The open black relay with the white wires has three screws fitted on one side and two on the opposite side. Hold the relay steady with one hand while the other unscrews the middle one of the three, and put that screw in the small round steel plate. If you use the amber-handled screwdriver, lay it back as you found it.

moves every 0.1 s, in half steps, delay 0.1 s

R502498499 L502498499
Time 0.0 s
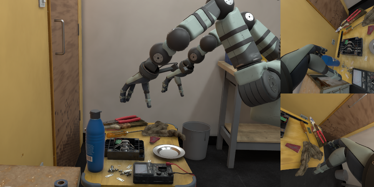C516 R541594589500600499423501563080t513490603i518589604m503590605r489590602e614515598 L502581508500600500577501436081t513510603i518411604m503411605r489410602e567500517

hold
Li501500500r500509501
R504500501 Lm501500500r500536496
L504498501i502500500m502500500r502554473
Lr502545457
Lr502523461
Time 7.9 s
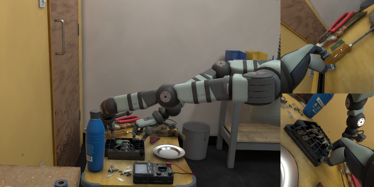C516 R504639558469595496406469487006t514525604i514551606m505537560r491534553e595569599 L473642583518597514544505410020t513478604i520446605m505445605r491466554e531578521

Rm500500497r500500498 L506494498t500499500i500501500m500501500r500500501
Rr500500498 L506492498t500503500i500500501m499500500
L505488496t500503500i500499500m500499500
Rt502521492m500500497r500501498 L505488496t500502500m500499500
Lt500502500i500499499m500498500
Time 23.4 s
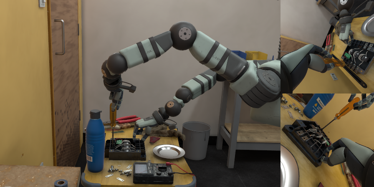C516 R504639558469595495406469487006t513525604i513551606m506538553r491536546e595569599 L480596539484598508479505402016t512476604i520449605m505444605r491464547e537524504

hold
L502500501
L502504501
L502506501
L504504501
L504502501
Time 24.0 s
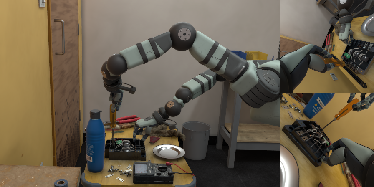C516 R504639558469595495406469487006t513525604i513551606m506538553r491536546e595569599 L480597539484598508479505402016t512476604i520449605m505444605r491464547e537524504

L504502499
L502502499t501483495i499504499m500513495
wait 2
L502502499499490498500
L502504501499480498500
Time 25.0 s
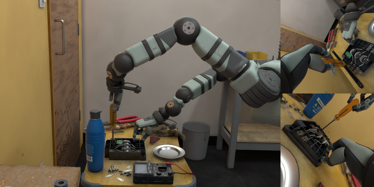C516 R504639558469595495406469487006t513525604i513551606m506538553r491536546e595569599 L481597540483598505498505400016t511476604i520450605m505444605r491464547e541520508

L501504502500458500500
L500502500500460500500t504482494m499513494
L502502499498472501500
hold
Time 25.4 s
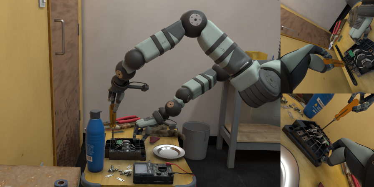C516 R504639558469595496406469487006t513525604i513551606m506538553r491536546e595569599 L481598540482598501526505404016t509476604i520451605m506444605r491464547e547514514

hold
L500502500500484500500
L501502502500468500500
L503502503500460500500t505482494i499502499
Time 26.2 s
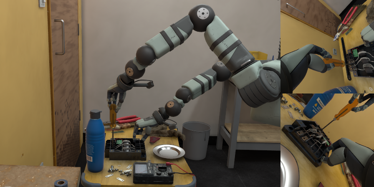C516 R504639558469595495406469487006t513525604i513551606m506538553r491536546e595569599 L480598541483598494559505420016t512476604i519449605m505444605r491464547e555510522

L499502502500458500500
L499502504498460501500
L501502502498460501500
L501502502500460500500
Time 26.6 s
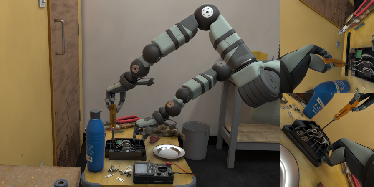C516 R504639558469595496406469487006t513525604i513551606m506538553r491536546e595569599 L480598541486598489580505440016t512475604i519449605m505444605r491464547e560510530

L500502500500458500500
L499502502500458500500
L499502502500458500500
L498502501500460500500e507510517
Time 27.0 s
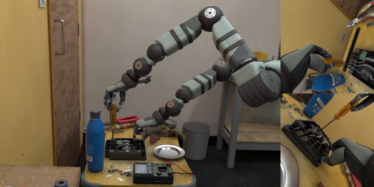C516 R504639558469595496406469487006t513525604i513551606m506538553r491536546e595569599 L479598541490598486594505465016t513475604i519449605m505444605r491464547e565511537

L501502502500460500500
L500502500500460500500e498508507
L498502501498458501500
L498500501500458500500
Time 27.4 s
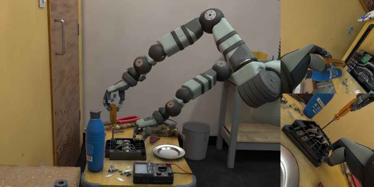C516 R504639558469595496406469486006t513525604i513551606m506538553r491536546e595569599 L479598541494598484600505492016t513475604i519449605m505444605r491464547e566513539

L501502502500460500500
L500502500500460500500
L500502500498460501500
L498500499498458501500t500483495i500505499
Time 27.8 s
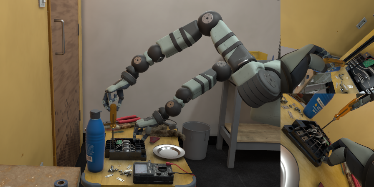C516 R504639558469595495406469486006t513525604i513551606m506538553r491536546e595569599 L479598541499598483598504521016t514475604i519448605m505444605r491464547e566516543

L498500499500458500500
L499502498500460500500
L499502498500460500500
L499502498500460500500
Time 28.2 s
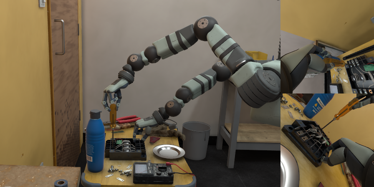C516 R504639558469595495406469486006t513525604i513551606m506538553r491536546e595569599 L478598541505598483587504548016t513476604i520449605m505444605r491464547e563521545

L499502498500460500500
L499500498498460501500
L499500498498460501500
L499502498500460500500
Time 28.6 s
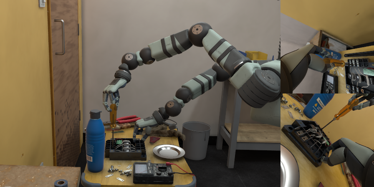C516 R504639558469595496406469486006t513525604i513551606m506538553r491536546e595569599 L478598541509598485570504571016t513476604i520449605m505444605r491464547e559527547

L501502496500460500500
L501502496500458500500
L501502498500462500500
L501502498498476501500
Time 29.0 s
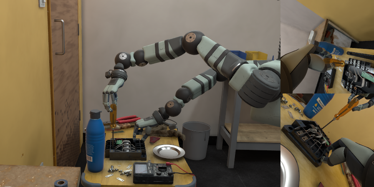C516 R504639558469595496406469486006t513525604i513551606m506538553r491536546e595569599 L477598540513598488547504588016t513476604i520449605m505444605r491464547e553534547

hold
hold
hold
L501502498500484500500
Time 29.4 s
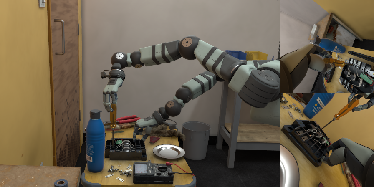C516 R504639558469595495406469486006t513525604i513551606m506538553r491536546e595569599 L477598540514598489537505593016t513476604i520449605m505444605r491464547e551538547

L501502498500470500500
L501502498500464500500
L501500498500466500500
L501496498500476500500
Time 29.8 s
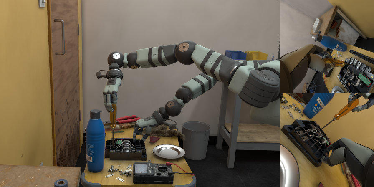C516 R504639558469595495406469486006t513525604i513551606m506538553r491536546e595569599 L477598540516598492521505598016t513476604i520449605m505444605r491464547e547544546

L503492497500486500500
L504484499500494500500
L502480499500500500500
L502482499500514500500
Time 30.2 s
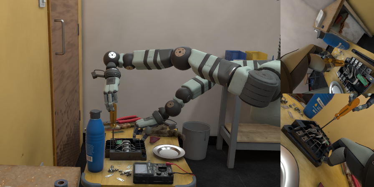C516 R504639557469595496406469486006t513525604i513551606m506538553r491536546e595569599 L477597540517598494509505600016t513476604i520449605m505445605r491464547e544547544

L504486501500532500500
L507490504500556500500
L505494505500574500500
L507496504500592500500
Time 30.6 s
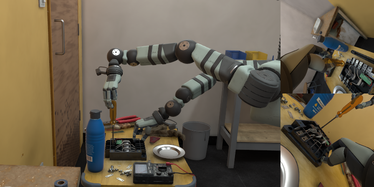C516 R504639558469595495406469486006t513525604i513551606m506538553r491536546e595569599 L477594540515598491530504595016t513476604i520449605m505445605r491464547e550539546

L507498504500602500500
L510498506500608500500t500482494m500513495
L509500504500610500500
L509498504502612501500
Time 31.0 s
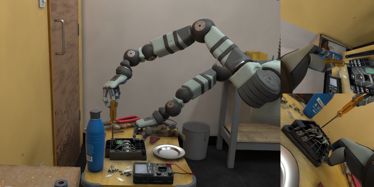C516 R504639558469595496406469486006t513525604i513551606m506538553r491536546e595569599 L478594541506598483584504553016t513476604i520449605m505445605r491464547e562520544

L511498501502612501500e512448447
L510500497502610499500
L509500495500610500500
L507500494502612499500
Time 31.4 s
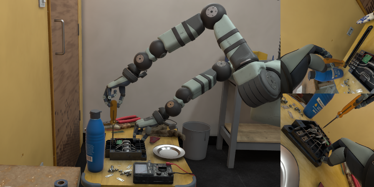C516 R504639558469595496406469486006t513525604i513551606m506538553r491536546e595569599 L480594541492598484597504477016t513476604i520449605m506444605r491464547e566508533

L507498494502612499500
L504498493502610499500
L502498493500606500500
L502502491500598500500
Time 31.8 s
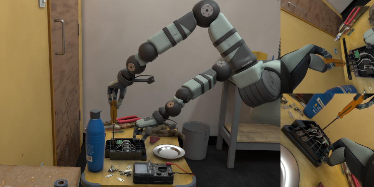C516 R504639557469595496406469486006t513525604i513551606m506538553r491536546e595569599 L481594541483598496551505414016t513476604i520449605m506444605r491464547e554507513

L502502491500588500500
L502500491500568500500
L500500494500548500500
L501498498500526500500
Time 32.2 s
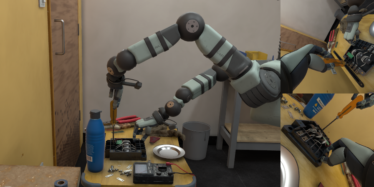C516 R504639557469595496406469486006t513525604i513551606m506538553r491536546e595569599 L481594539483598506491505401016t513476604i520449605m506444605r491464547e541518501

L502498501500510500500
hold
Rt504520493i505476489
hold
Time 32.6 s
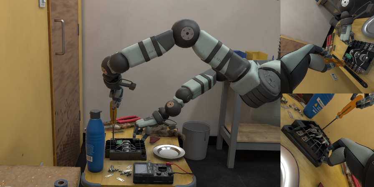C516 R504639557469595495406469486006t513525604i513551606m506538553r491536546e595569599 L480594539484598508479505402016t513476604i520449605m506444605r491464547e538521499

L502498499
hold
L499498498
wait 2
L504498501
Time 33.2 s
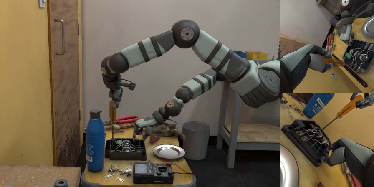C516 R504639558469595496406469486006t513525604i513551606m506538553r491536546e595569599 L480594539484598508479505402016t513476604i520449605m506444605r491464547e538522498

hold
L504500499500502500500
L505504495500508500500
L505508495500508500500
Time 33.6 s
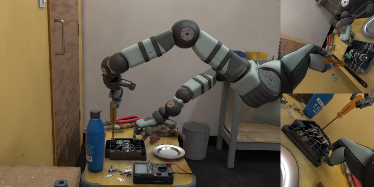C516 R504639558469595495406469486006t513525604i513551606m506538553r491536546e595569599 L480594539484598508478505402016t513476604i520449605m506444605r491464547e538522498

L503510497
L504508501
L504508501
L502508499
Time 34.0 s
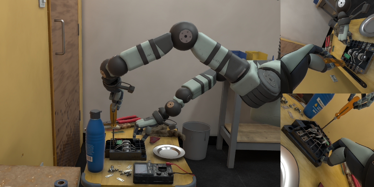C516 R504639558469595495406469486006t513525604i513551606m506538553r491536546e595569599 L481596538485598509476505403016t513476604i520449605m506444605r491464547e537523498

L502508499
hold
L502506499500500500500
L502506499
hold
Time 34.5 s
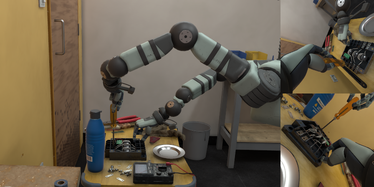C516 R504639558469595496406469486007t513525604i513551606m506538553r491536546e595569599 L481597538484598509475505403016t512475604i520449605m506444605r491464547e537524498

hold
L501500498
L501496498
L500494500
L500494500
hold
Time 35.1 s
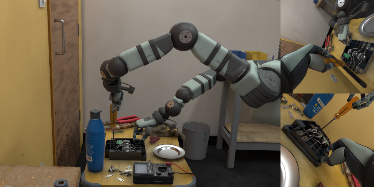C516 R504639558469595496406469486007t513525604i513551606m506538553r491536546e595569599 L480597538484598509476505403016t512475604i520449605m506444605r491464547e537524498

hold
hold
L502498501
L501500502
L502502501
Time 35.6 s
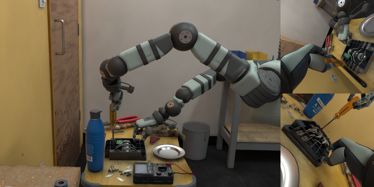C516 R504639557469595496406469486006t513525604i513551606m506538553r491536546e595569599 L480596538484598509476505403016t512475604i520449605m506444605r491464547e537524498

L502504499
L502504499
L502506499
hold
hold
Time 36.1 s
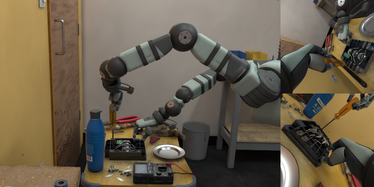C516 R504639558469595496406469486007t513525604i513551606m506538553r491536546e595569599 L480597538484598509475505403016t512475604i520449605m506444605r491464547e536524498

L502506499500494500500
L502506501500488500500
L504504501499484498500
L504504501498482499500
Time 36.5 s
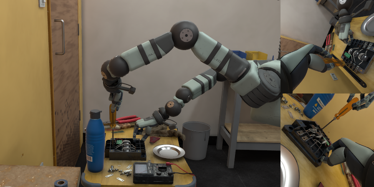C516 R504639558469595496406469486007t513525604i513551606m506538553r491536546e595569599 L480597538483598509480505402016t512475604i520449605m506444605r491464547e537523498

hold
hold
L501506498500498500500
hold
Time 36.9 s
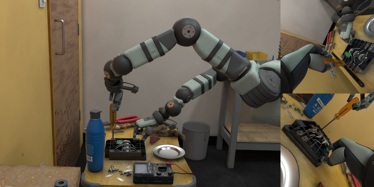C516 R504639558469595495406469486007t513525604i513551606m506538553r491536546e595569599 L480597538483598507487505401016t512475604i520449605m506444605r491464547e539521500

Lt502482494i499503499
L502504499
L502498499
L502494499500502500500
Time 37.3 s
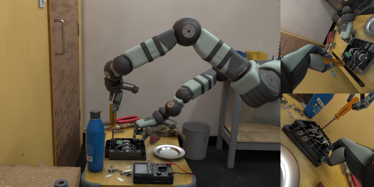C516 R504639558469595496406469486007t513525604i513551606m506538553r491536546e595569599 L480597538483598507487505401016t512475604i520449605m506444605r491464547e539520500

L500492500500510500500
L500494500500516500500
L502498499500514500500
L502502501
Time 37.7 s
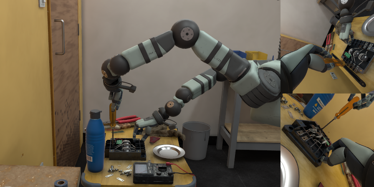C516 R504639557469595496406469486007t513525604i513551606m506538553r491536546e595569599 L480596538484598508480505402016t513475604i520449605m506444605r491464547e538522499

L504504501
L504504501
Rt502520493 L502504499
L502506499
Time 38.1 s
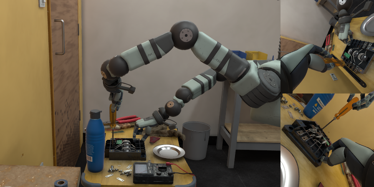C516 R504639558469595495406469486007t513525604i513551606m506538553r491536546e595569599 L480597538484598508479505402016t513475604i520449605m506444605r491464547e537523498

hold
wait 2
L502498499
L502494499
L500492500
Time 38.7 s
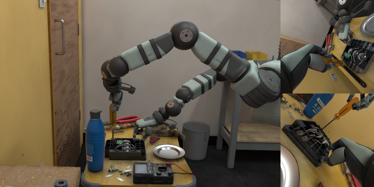C516 R504639558469595495406469487007t513525604i513551606m506538553r491536546e595569599 L480597538484598508479505402016t513475604i520449605m506444605r491464547e537523498

hold
L502500501
L502504501
L502506501
